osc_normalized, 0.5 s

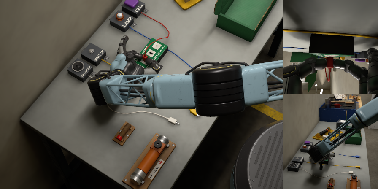R 737 55 46, -12 -86 -50, 99 -13 0, 14, tips 0 -21 157, 30 103 174, 0 16 160, -30 94 176. Camera 338 886 1456, 22 -43 -88, -91 -41 -3

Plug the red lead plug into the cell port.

[-0.006, 0.140, 0.374, 0.014, -0.028, -0.094, 0.56, 0.000, -0.057, 0.002, 0.000, 0.080, -0.060, 0.000, 0.066, 0.004, 0.000, 0.116, -0.061]
